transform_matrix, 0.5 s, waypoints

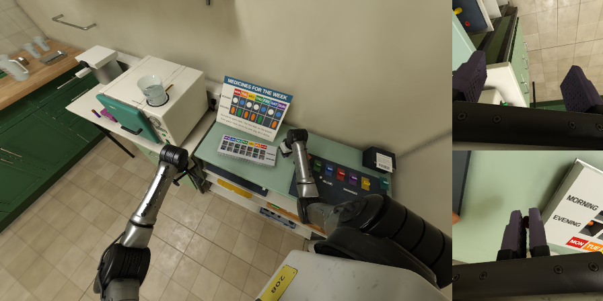R 291 -574 957, -1 -1 -100, 45 89 -1, 8. L 512 -76 1077, 0 0 -100, 0 100 0, 94. Base. Camera 209 -45 1714, 37 -34 -87, -67 -74 0
right matrix: -0.893 0.450 -0.010 0.291 0.450 0.893 -0.005 -0.574 0.006 -0.009 -1.000 0.957; gripper: 0.008
left matrix: -1.000 0.000 0.001 0.512 0.000 1.000 0.000 -0.076 -0.001 0.000 -1.000 1.077; gripper: 0.094
base: 0.000 0.000 0.000

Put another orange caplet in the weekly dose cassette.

right matrix: -0.994 -0.105 -0.003 0.437 -0.105 0.994 -0.003 -0.528 0.003 -0.002 -1.000 0.957; gripper: 0.000
left matrix: -1.000 0.000 0.000 0.512 0.000 1.000 0.000 -0.076 0.000 0.000 -1.000 1.077
